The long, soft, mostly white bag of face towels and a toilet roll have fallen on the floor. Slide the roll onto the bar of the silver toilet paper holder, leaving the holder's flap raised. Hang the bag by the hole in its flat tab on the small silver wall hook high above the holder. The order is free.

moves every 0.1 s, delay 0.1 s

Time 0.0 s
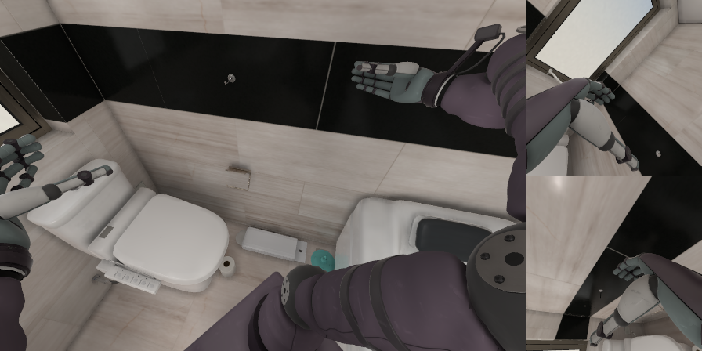C546 R557542379408497538536530589114t515476637i521609641m504609641r487610636l472611618e548534259 L423553313527504596594520473114t515524637i521391641m504391641r487390636l472389618e427551164 E461546

hold
R499501500 L499501500
R499504500e500504500 L499504500e500504500
R500509500e500509500 L499509500e500509500
R500514500e500515500 L500515500e500516500
R500519500e500521500 L500520500e500521500
R499524500e500525500 L500525500e500525500
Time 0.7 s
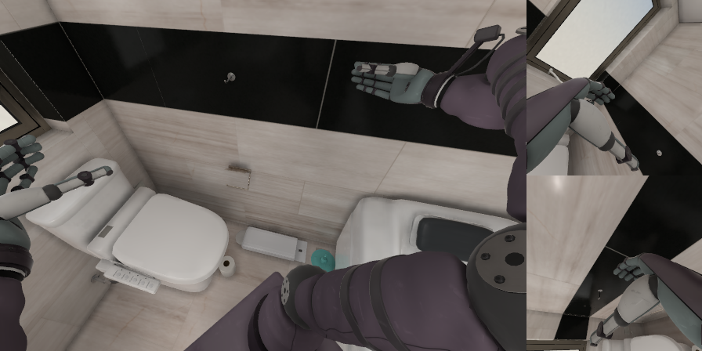C547 R556545375408496538536530589114t515476637i521609641m504609641r487610636l472611618e547537255 L422556309527504596594520473114t515524637i521391641m504391641r487390636l472389618e426554160 E461546

R499530500e500527500 L499529500e499527500
R499533500e501528500 L499533500e498528501
R500533500e501528500 L499532500e498528501
R500530500e501528500 L500530500e499527501
R500527500e500527500 L500528500e500527500
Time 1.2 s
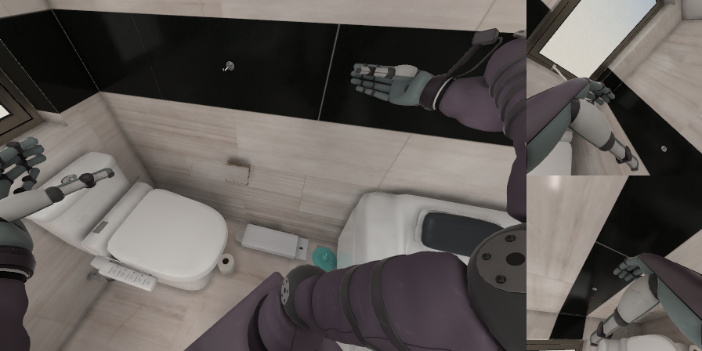C547 R554545375408496538535530589114t515476637i521609641m504609641r487610636l472611618e545536255 L420556309527504596594520473114t515524637i521391641m504391641r487390636l472389618e424553160 E461546

R499527500e500527500 L500528500e500527500
R499526500e500527500 L499527500e501527500
R499527500e500527500 L499527500e500527500
R499526500e500527500 L499526500e500527500
R499525500e500527500 L499526500e500527500
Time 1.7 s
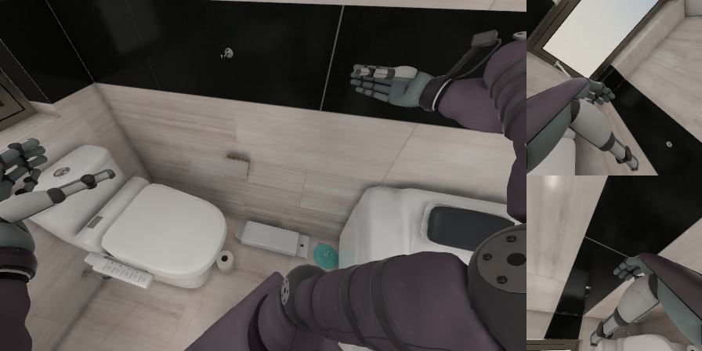C547 R557548378408496539536530588114t515476637i521609641m504609641r487610636l472611618e548538258 L422559313528504596594520472114t515524637i521391641m504391641r487390636l472389618e425555164 E461546

R500525500e500527500 L499525500e501527500
R500526500e500527500 L500527500e500527500
R500527500e500527500 L500527500e500527500
R499527501e500527500 L500527500e500527500
R499526501e500527500 L499526500e501527500
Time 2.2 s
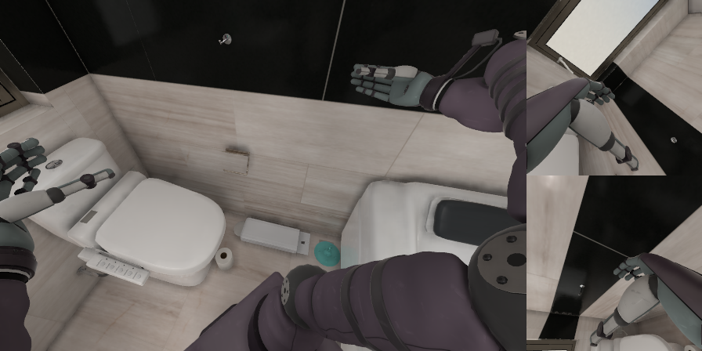C547 R555548375407496538535530589114t515476637i521609641m504609641r487610636l472611618e548539255 L422559309526504596594520473114t515524637i521391641m504391641r487390636l472389618e426556160 E461546

R499527500e500527500 L499527500e500527500
R500526500e500527500 L499526500e500527500
R500527500e500527500 L500527500e500527500
R500527500e500527500 L500527500e500527500
R499527500e500527500 L500528500e500527500
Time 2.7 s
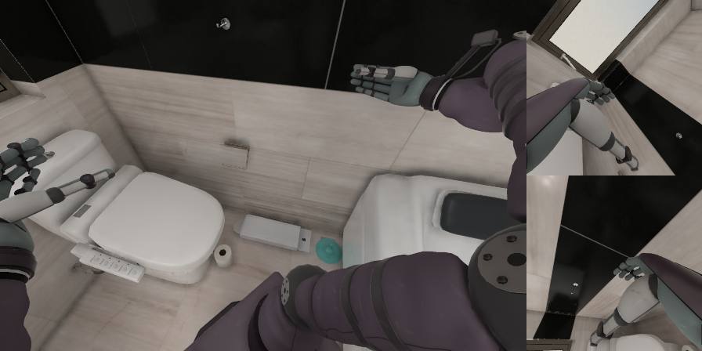C545 R557545378408496539536530588114t515476637i521609641m504609641r487610636l472611618e548537258 L423556312527504596594520473114t515524637i521391641m504391641r487390636l472389618e426554163 E461546

R499527500e500527500 L499527500e500527500
R499525500e499527500 L499526500e500527500
R500526500e499527500 L499526500e500527500
R500526500e500527500 L499527500e500527500
R500527500e500527500 L500527500e500527500
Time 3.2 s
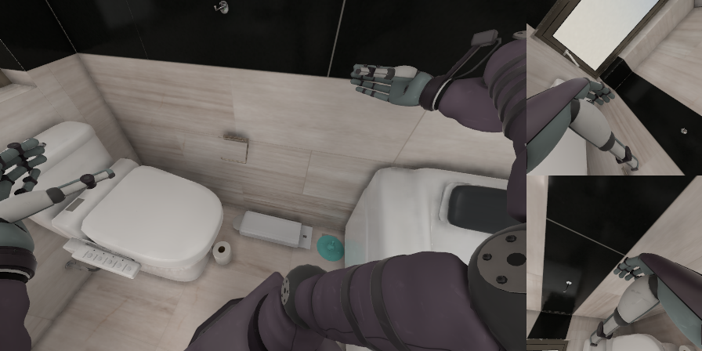C546 R559548379408496538536530589114t515476637i521609641m504609641r487610636l472611618e551538259 L426558313527504596594520473114t515524637i521391641m504391641r487390636l472389618e430555164 E461546

R499526500e500527500 L500527501e500527500
R499525500e499528500 L500525501e501527500
R499522500e499528500 L499522500e502528500
R500518500e499524500 L499518500e502524499
R500512500e499517500 L499512500e502518499
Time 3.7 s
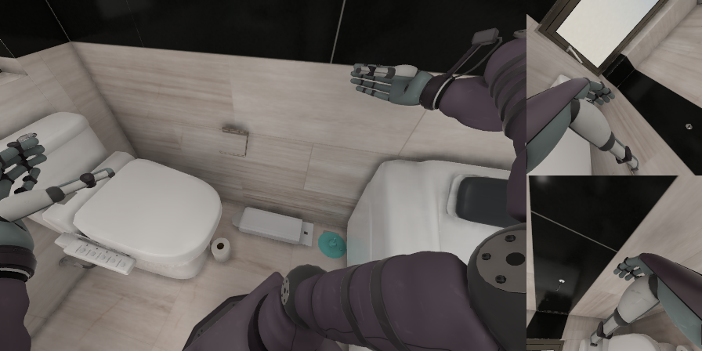C547 R558547377408496538536530589114t515476637i521609641m504609641r487610636l472611618e549538257 L424557311527504596594520473114t515524637i521391641m504391641r487390636l472389618e428554162 E461546

R500507500 L500507500
hold
hold
hold
Rt500502501i501510497m500509500r499509499l498505497
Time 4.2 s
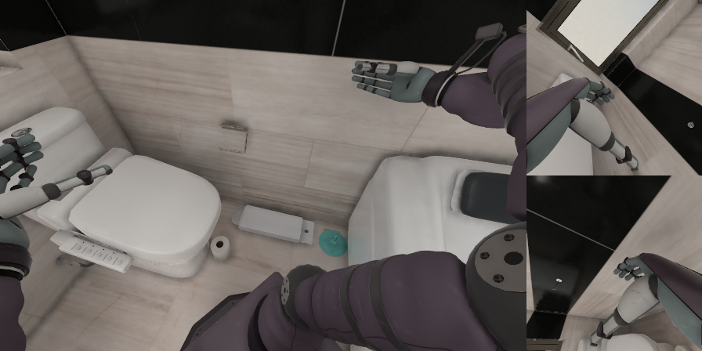C546 R558543380408496538536530589114t515476637i521609641m504609641r487610636l472611618e550536260 L424554314527504596594520473114t515524637i521391641m504391641r487390636l472389618e429552165 E461546

Ri502517494m500515497r498516495l495505497
Ri502517494m500514498r498515495l494505497
Ri502516493m500511498r499512496l495505497
Ri501512493m500507499r500507498
Ri501508495m500507499r500506499l499505496
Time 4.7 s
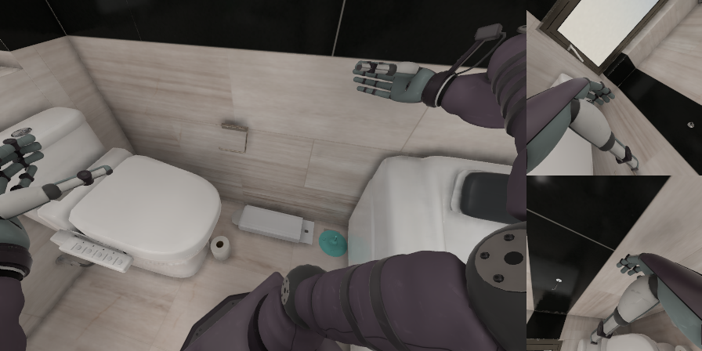C546 R558543380408496538536530589114t515478638i524633631m504628638r486630631l465618614e550536260 L424554314527504596594520473114t515524637i521391641m504391641r487390636l472389618e429552165 E461546

Rm500506500r500505499l499505496
Ri500501500m500505500r499505499l499505496
Rm500505499r499505499l499505496
Rm500504499l499505496
Rl499505496
hold
Rl499505496
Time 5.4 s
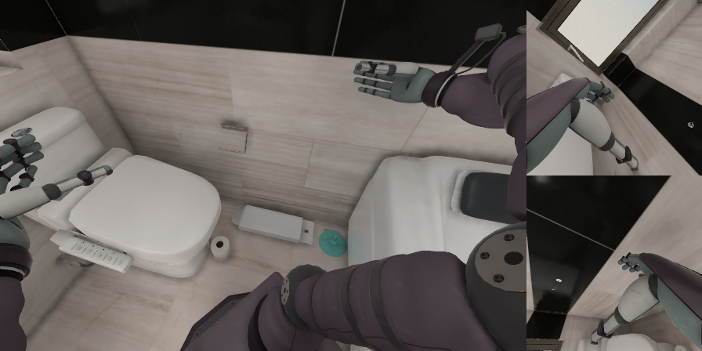C546 R558543380408496538536530589114t515478638i524637629m504638637r485638629l464622611e550536260 L424554314527504596594520473114t515524637i521391641m504391641r487390636l472389618e429552165 E461546

Rl499505496
R499504502499500499500l499505496
R497512504497500496500l499504496
R495524509495500492500
R493537513492501488500l500501499
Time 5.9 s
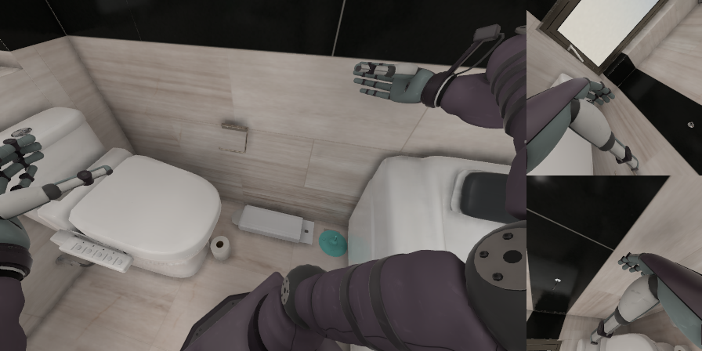C546 R558545380408498538536530588114t515477638i524637629m504638637r485638629l463628605e549535260 L424554314527504596594520473114t515524637i521391641m504391641r487390636l472389618e429552165 E461546

R492548518489501485500
R490556520487501482500
R489561523486500480500
R488563523486500480500
R488564523487500480500
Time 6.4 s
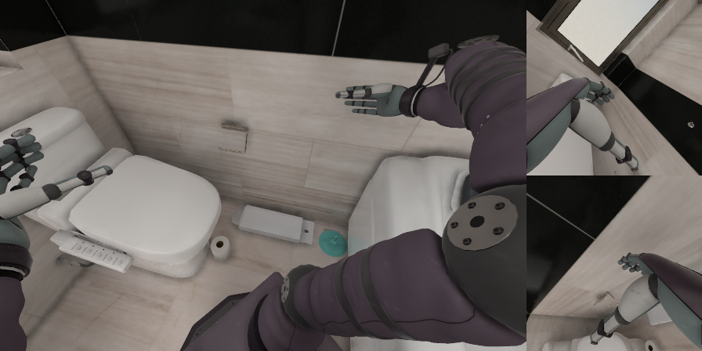C546 R555565387410522538543535583114t515478638i524637629m504638637r485638629l463629604e547534267 L424554314527504596594520473114t515524637i521391641m504391641r487390636l472389618e429552165 E461546

R488564523487500480500
R487565522488499480500
R486565521489497481500
R485566520490495482500
R484566518490493483500
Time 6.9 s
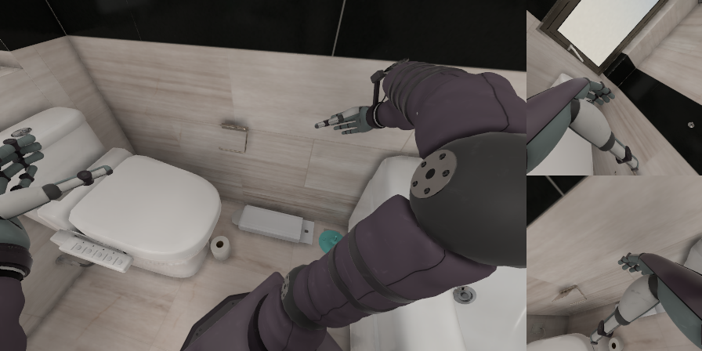C546 R551593396420552530552536577114t515478638i524637629m504638637r485638629l463629604e546532278 L424554314527504596594520473114t515524637i521391641m504391641r487390636l472389618e429552165 E461546

R483567517491492483500
R482568515492490484500
R482568514494489485500
R481568513494487487500
R481568512495486488500
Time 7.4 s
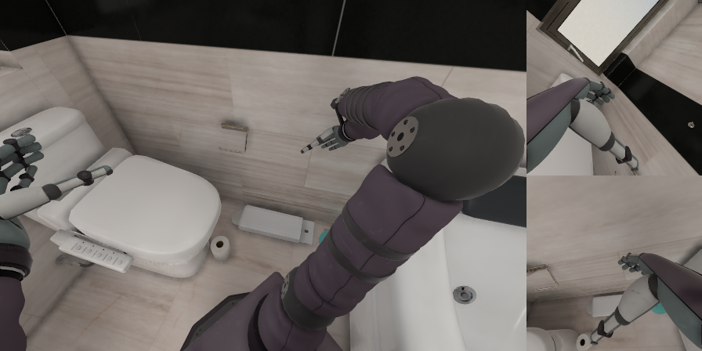C546 R545621402432572513551534579114t515478638i524637629m504638637r485638629l463629604e548534294 L424554314527504596594520473114t515524637i521391641m504391641r487390636l472389618e429552164 E461546

R480568510495484489500
R479568508496483489500
R477568506497482490500
R476568504498482492500
R474568502499482493500
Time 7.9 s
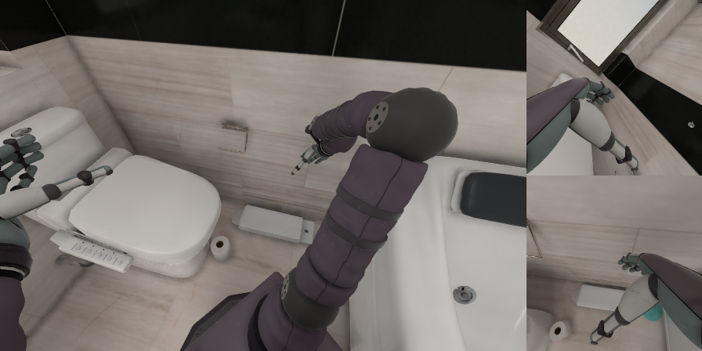C546 R536653405445583491535533588114t515478638i524637629m504638637r485638629l463629604e551542318 L424554314527505596594520473114t515524637i521391641m504391641r487390636l472389618e429552164 E461546

R472567499501483495500
R469566496502484496500
R467564492504486497500
R465562489505488499500
R463560486506490500500
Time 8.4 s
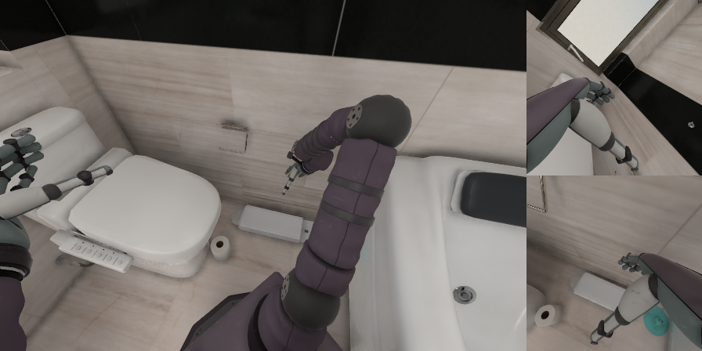C546 R526678404453586481517530594114t515478638i524637629m504638637r485638629l463629604e552552333 L425554314527505596594520473114t515524637i521391641m504391641r487390636l472389618e429552164 E461546

R461558483507492502500
R458556480509493504500e512541532
R457554477510495506500e514546531
R455551475511496507500e515552530
R453548473512498509500e517559529
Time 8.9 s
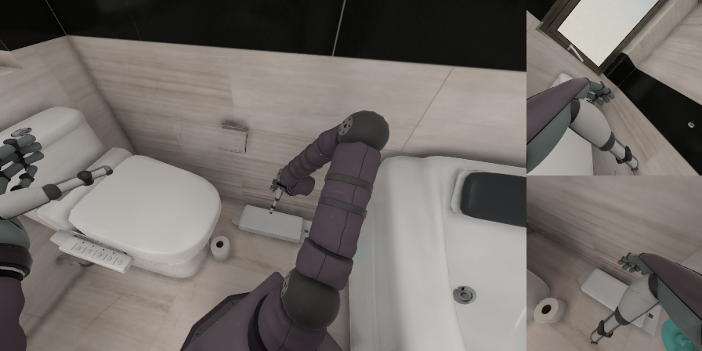C546 R509704396452587485504519598114t515478638i524637629m504638637r485638629l463629604e558572349 L425554314527505596594520473114t515524637i521391641m504391641r487390636l472389618e429552164 E461546

R453547471513499510500
R452547470513500511500
R452547471513500511500
R451546473512499510500
R452547475510499509500
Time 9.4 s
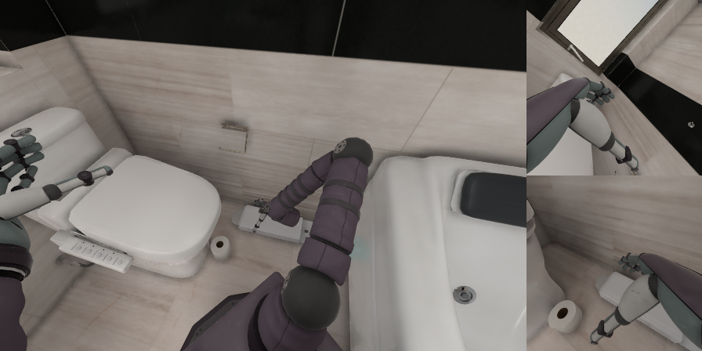C546 R489724386441581498500502600114t515478638i524637629m504638637r485638629l463629604e563601359 L424554314527505596594520473114t515524637i521391641m504391641r487390636l472389618e429552164 E461546

R451547479508499509500
R451547483505498508500
R451547487503498507500
R451547492500497505500
R452547495498497504500
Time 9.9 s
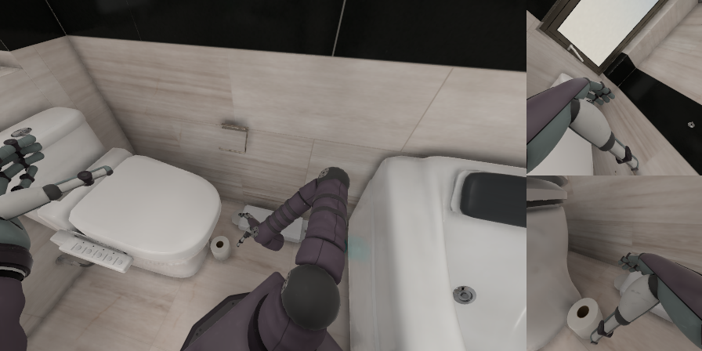C546 R470741379433574503498494600114t515478638i524637629m504638637r485638629l463629604e558627363 L424554314527505596594520473114t515524637i521391641m504391641r487390636l472389618e429552164 E461546

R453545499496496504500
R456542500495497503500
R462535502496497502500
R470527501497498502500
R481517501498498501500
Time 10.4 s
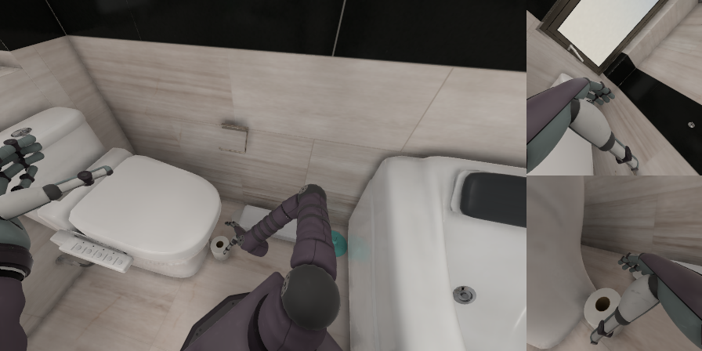C546 R450760378429570496493499600114t515478638i524637629m504638637r485638629l463629604e542649362 L424554314527505596594520473114t515524637i521391641m504391641r487390636l472389618e429552164 E461546

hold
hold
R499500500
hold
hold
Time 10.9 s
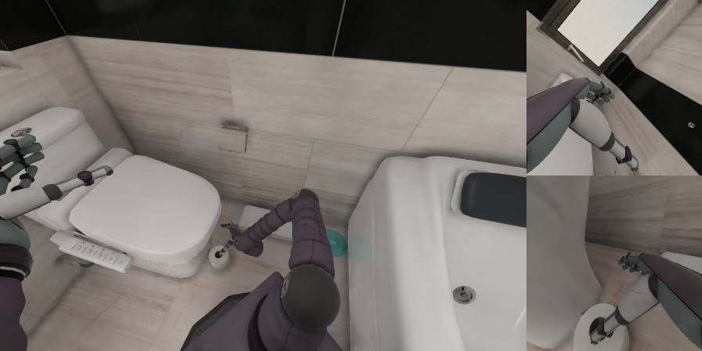C546 R446763378428569494491500600114t515478638i524637629m504638637r485638629l463629604e540651362 L425554314527505596594520473114t515524637i521391641m504391641r487390636l472389618e429552164 E461546

R500499493e504504498
R500501486e504506497
R499508478
R497516476
R494525480
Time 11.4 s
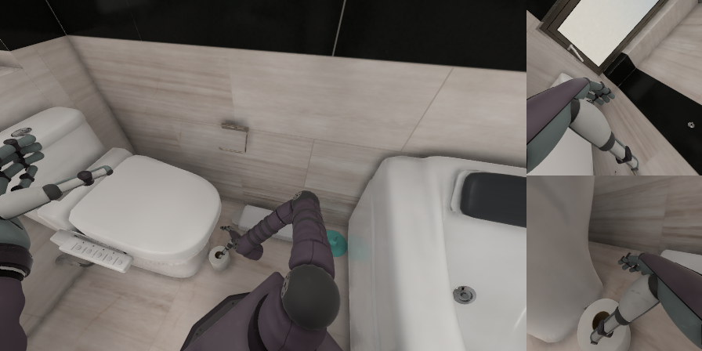C546 R446765373428570494491500600114t515478638i524637629m504638637r485638629l463629604e540654360 L425554314527504596594520473114t515524637i521391641m504391641r487390636l472389618e429552164 E461546

R492531488
R491532495
R491530498
R491524499t498501500
R492521498t488506502
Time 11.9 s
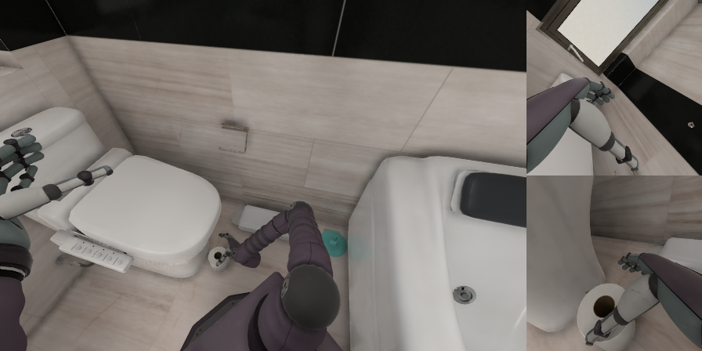C546 R443776370428569493491501600114t524474637i524637629m504638637r485638629l463629604e536662357 L425554314527504596594520473114t515524637i521391641m504391641r487390636l472389618e429552164 E461546

R494516498t483509503
hold
hold
hold
hold
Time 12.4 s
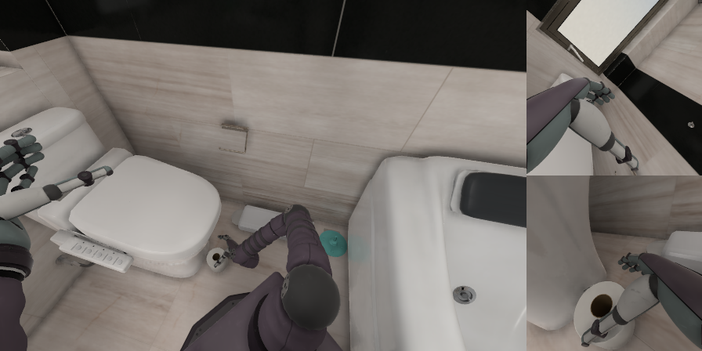C546 R441779370428569491491504600114t527472636i524637629m504638637r485638629l463629604e534665355 L425554314527504596594520473114t515524637i521391641m504391641r487390636l472389618e429552165 E461546

hold
R500496499
R500486499
R500470499
R502459497
R506459485t493505501
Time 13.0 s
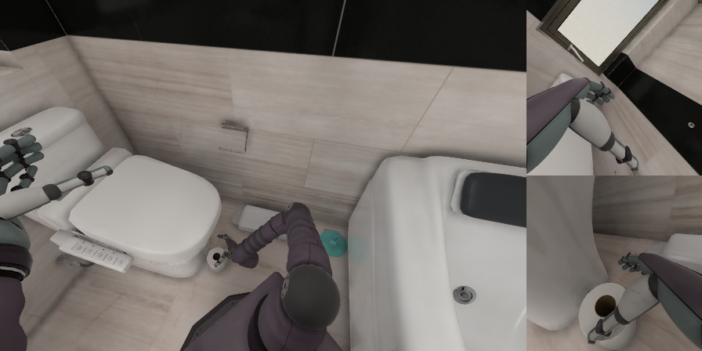C546 R441775369428569492492503600114t516478638i524637629m504638637r485638629l463629604e534662357 L424554314527504596594520473114t515524637i521391641m504391641r487390636l472389618e429552164 E461546

R509472472
R508498469
R502520477e502523488
R495533486
R491536494
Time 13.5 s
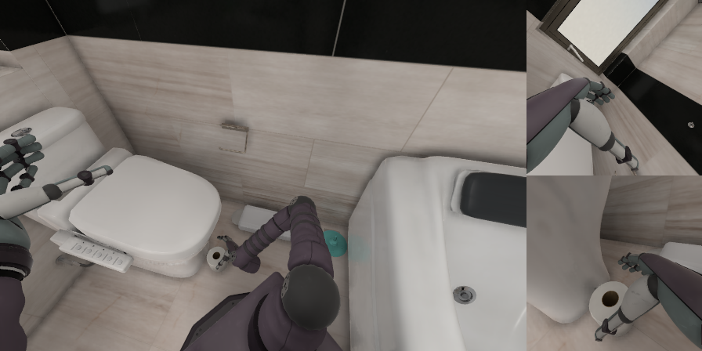C546 R443768361429570494492500600114t509483639i524637629m504638637r485638629l463629604e538659359 L425554314527504596594520473114t515524637i521391641m504391641r487390636l472389618e429552164 E461546

R490531497
R490524499
R493515499
hold
R499502500
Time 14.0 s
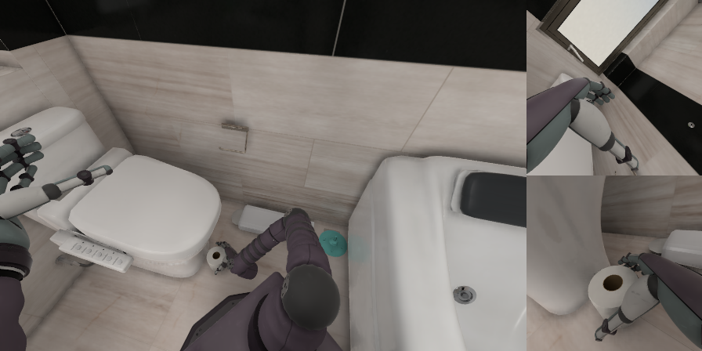C546 R440780359428569494491500600114t509483639i524637629m504638637r485638629l463629604e533669353 L425554314527505596594520473114t515524637i521391641m504391641r487390636l472389618e429552164 E461546

hold
hold
hold
Rt505502501i498484508m500486505r502489505l505493506
Rt508506502m500484506r502485507l505494506
Rt509524505i498484507m500485505r502486506l505494505
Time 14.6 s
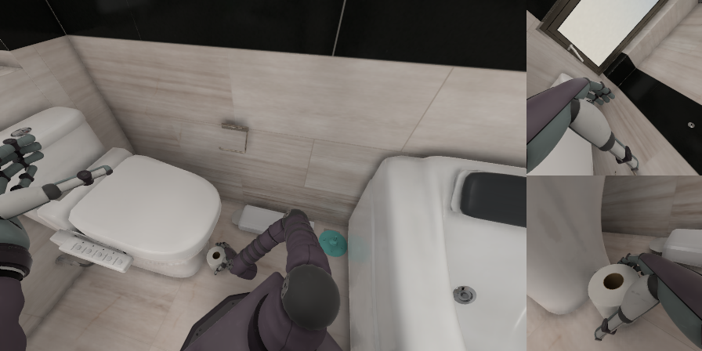C546 R439780359428570494491500600114t512484640i523629634m504631640r486632632l466626608e533669353 L425554314527504596594520473114t515524637i521391641m504391641r487390636l472389618e429552164 E461546

Rt507527505i498483506m500491502r501490503l502493505
Ri498483505m500494500r501493501l501494504
Rt501512500i498483504m500495499r500494501
Rt494506499i498483504m500495499r500494500
Rt489503498i498483504m500495499r500494500
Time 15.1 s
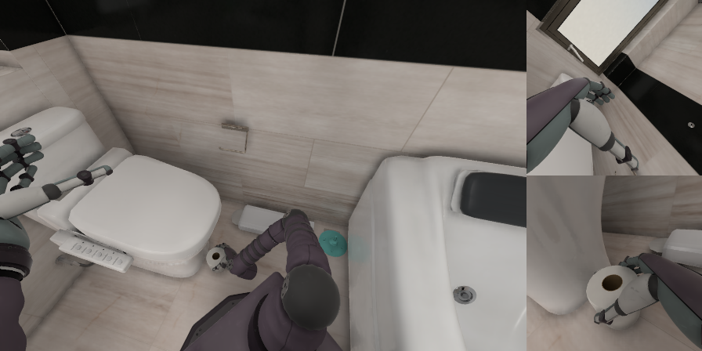C546 R439780359428570494491500600097t517503644i521613639m504616642r487616637l470613617e533669353 L425554314527504596594520473114t515524637i521391641m504391641r487390636l472389618e429552164 E461546

Rt491510498i498483503m500494499r500494500
Rt496514500i498484503m500494499r500494500
Rt498515500m500495499
hold
hold
R506494498
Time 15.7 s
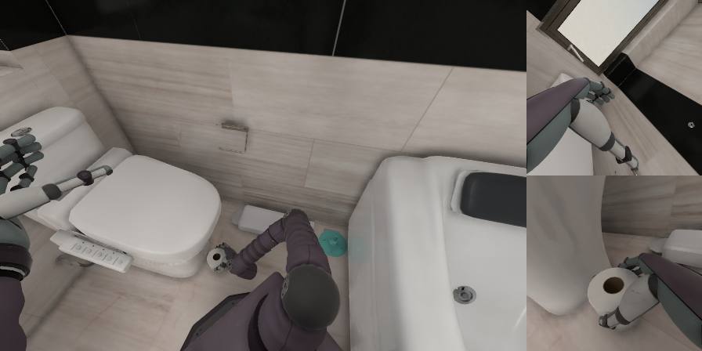C546 R439780360428569494492500600092t510503642i521608640m504610640r487608636l470613617e533669353 L425554314527504596594520473114t515524637i521391641m504391641r487390636l472389618e429552164 E461546

R514487496
R525476494
R533467492500501501500
R540459494499503502500
R543455498498505504500
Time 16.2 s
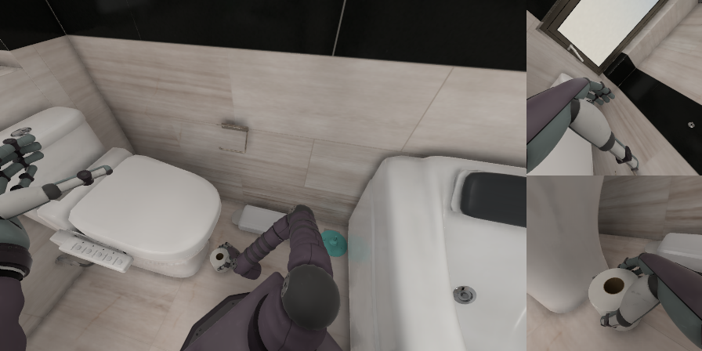C546 R446774358428570494492500600090t507503642i520607641m503610640r487608636l470613617e539664355 L425554314527504596594520473114t515524637i521391641m504391641r487390636l472389618e429552164 E461546

R543452507497509507500
R543453515496512509500
R539455523494516512500
R535457529494518513500e549476488
R532459531493519515500
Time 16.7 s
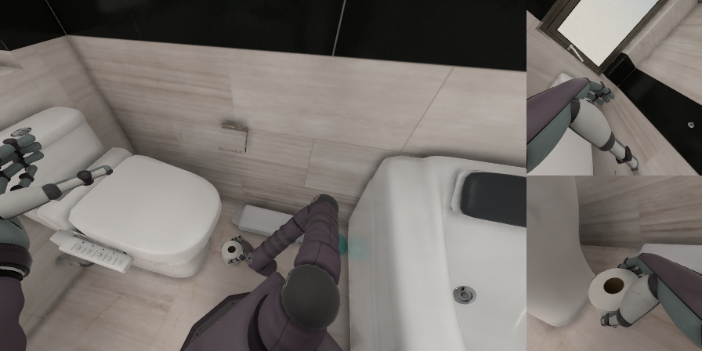C546 R463756361422563501505504600090t507504642i520607641m503610640r487608636l470613617e558651356 L425554314527504596594520473114t515524637i521391641m504391641r487390636l472389618e429552164 E461546

R531460532493519515500
R531460532493520515500
R530459533493520515500
R530459532493520515500
R529459532493520515500
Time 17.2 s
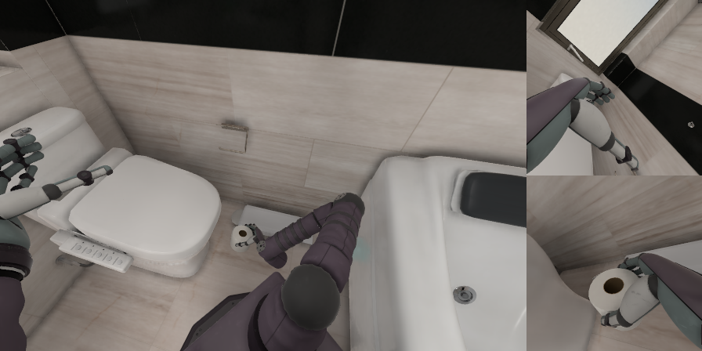C546 R475739375414547518530518594089t507504642i520607641m503610640r487608636l470613617e575642351 L425554314527504596594520473114t515524637i521391641m504391641r487390636l472389618e429552164 E461546

R526458532493519515500
R522457533492519515500
R518456533492519515500
R513454532491518515500
R509453533491518515500
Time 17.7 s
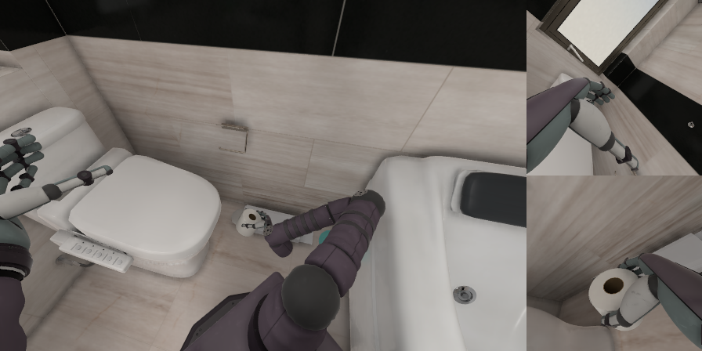C546 R485721389413532538548536580089t507504642i520607641m503610640r487608636l470613617e584632346 L425554314527504596594520473114t515524637i521391641m504391641r487390636l472389618e429552164 E461546

R505451533490517516500e504473498
R500450533490516516500
R496449533489516517500
R490447533489515517500
R486445533489514518500
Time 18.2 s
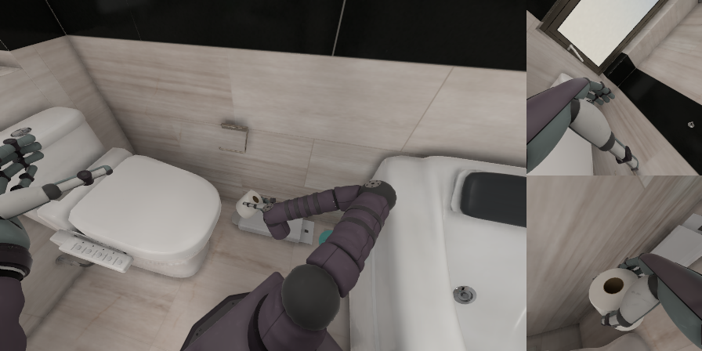C546 R487701404419520555555557561089t507504642i520607641m503610640r487608636l470613617e586620346 L425554314527504596594520473114t515524637i521391641m504391641r487390636l472389618e429552164 E461546

R481443532489513518500
R477442532488513518500e485470509
R473442532488512518500
R470442532487512518500
R468441532488511519500
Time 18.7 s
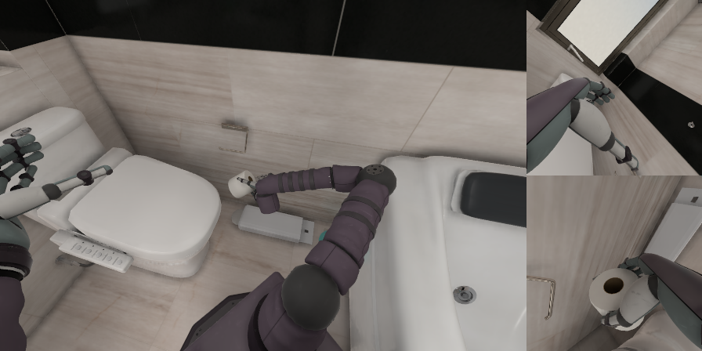C546 R479676419428510569546581536089t507504642i520607641m503610640r487608636l470613617e579605350 L425554314527504596594520473114t515524637i521391641m504391641r487390636l472389618e429552164 E461546

R467441532488511519500e478479511
R466441532488510519500e478484511
R465443531487510518500e475490513
R460449528487510518500
R453458525486511518500
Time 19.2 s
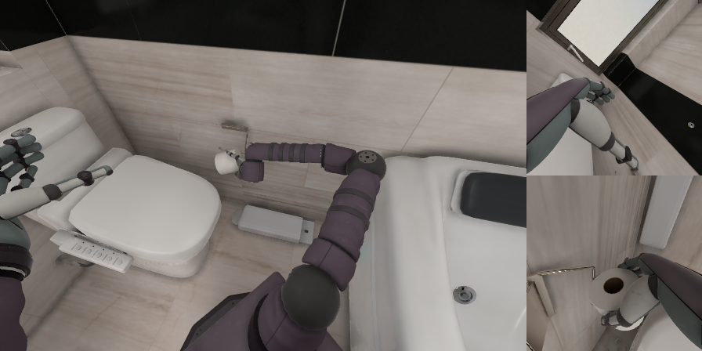C546 R466653433438506578527595515089t507504642i520607641m503610640r487608636l470613617e569599355 L425554314527505596594520473114t515524637i521391641m504391641r487390636l472389618e429552164 E461546

R444475519486510517500
R436491513485510515500
R433508507486508513500
R435518506487507511500e441529522
R449525514489506509500e451534516
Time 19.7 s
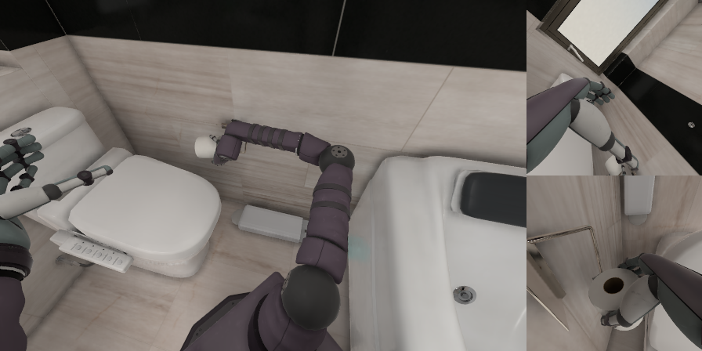C546 R446646440447510584508599494090t507504642i520607641m503610640r487608636l470613617e553603363 L425554314527505596594520473114t515524637i521391641m504391641r487390636l472389618e429552164 E461546

R467528524492504506500
R488527533495503504500
R502523536
R509516533
R510511526
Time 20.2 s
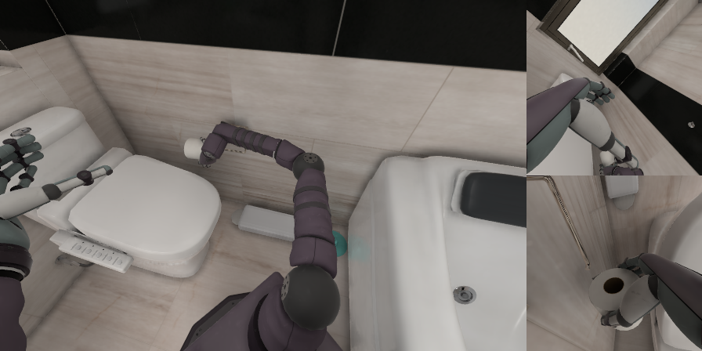C546 R433657450451515586499598482090t507504642i520607641m504610640r487608636l470613617e538615368 L425554314527505596594520473114t515524637i521391641m504391641r487390636l472389618e429552164 E461546

R507506516
hold
hold
hold
hold
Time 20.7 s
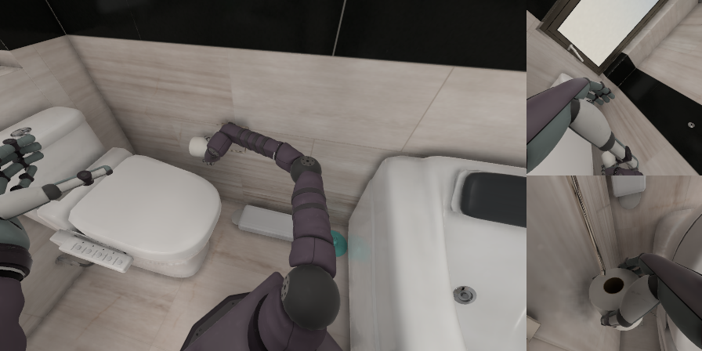C546 R435661457451515586499598483090t508504642i520607641m504610640r487608636l470613617e537618368 L425554314527505596594520473114t515524637i521391641m504391641r487390636l472389618e429552164 E461546

hold
hold
R501497499
R501496499
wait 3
R508499501
R516499502
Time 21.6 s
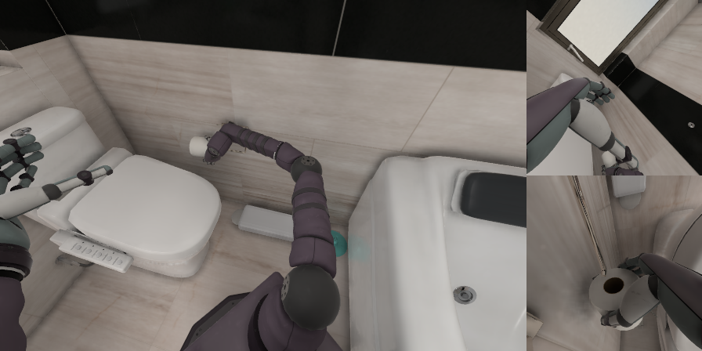C546 R436660457451515586499598483090t508504642i520607641m504610640r487608636l470613617e537617368 L425554314527505596594520473114t515524637i521391641m504391641r487390636l472389618e429552164 E461546

R525500502
R528499499
R531499496
R534499493
R539499490e538499490
